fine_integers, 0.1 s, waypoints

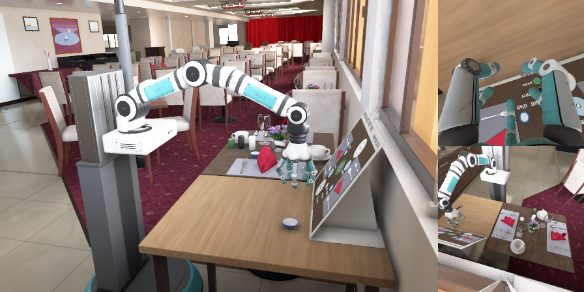R 763 -87 139, 0 1 -100, 97 26 0, 73, tips 0 -45 147, 43 -14 147, 26 36 146, -26 36 146, -42 -14 147. Base. Camera 845 -1311 659, -28 91 -30, 96 28 -4
76332,-8673,13918,-19046,-24905,-34,7321,0,-4484,14679,4264,-1352,14671,2631,3595,14598,-2622,3587,14605,-4176,-1359,14679,0,0,0

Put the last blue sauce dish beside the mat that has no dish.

76073,-13980,12702,-19693,-24437,-41,7389,0,-4514,14686,4350,-1363,14663,2663,3658,14607,-2661,3634,14600,-4231,-1361,14690,-16,40,1
